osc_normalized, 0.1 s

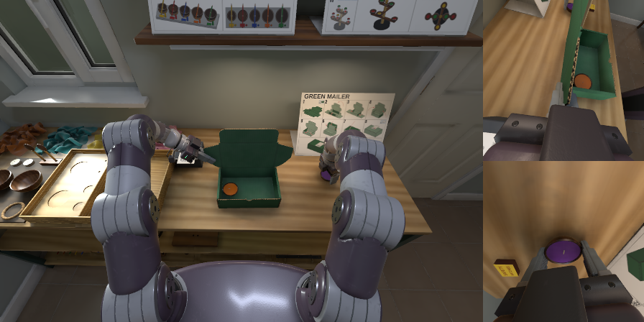R 551 -398 19, 8 -25 -97, 96 28 1, 67. L 548 123 132, -1 -76 -65, -100 0 2, 7. Base. Head 0 50. Camera 21 0 751, 64 0 -77, 0 -100 0

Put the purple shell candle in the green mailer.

[-0.003, 0.011, 0.040, 0.000, 0.000, 0.000, -0.25, 0.000, 0.000, 0.000, 0.000, 0.000, 0.000, 1.00, 0.000, 0.000, 0.000, 0.000, 0.000]
